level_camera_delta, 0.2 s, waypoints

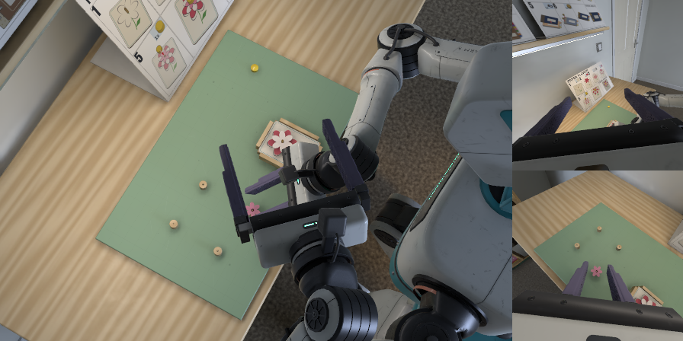R 17 1168 313, -59 81 -7, -11 0 99, 46. L 41 797 296, -23 38 90, 97 -2 26, 128. Camera 1235, 1 95 31, 100 -2 0

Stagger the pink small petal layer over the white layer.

R496511500
